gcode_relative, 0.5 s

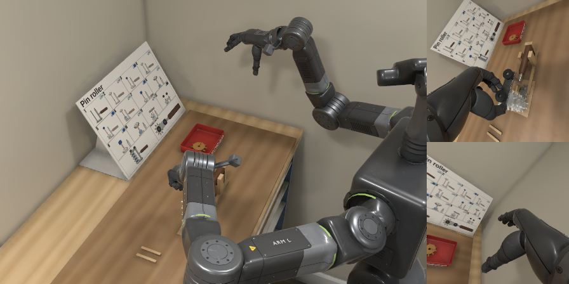R 597 -182 331, 38 -1 -92, 92 0 38, 96, tips 15 -12 123, 21 106 124, 4 106 125, -13 107 122, -28 104 102. L 456 231 156, 0 0 -100, -86 52 0, 32, tips 15 -24 124, 24 -70 125, 6 -71 125, -10 -40 65, -21 -39 59. Base. Camera -148 914 1100, 47 -61 -64, -78 -62 1

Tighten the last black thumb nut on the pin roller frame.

T1 G91 G1 X0.4 Y0.2 Z-0.2
T2 G91 G1 X0.8 Y-0.5 Z-1.0 A-0.2 B-0.2 C50.5 S32.1
T2 M100 (ring) 0.0 0.1 1.3
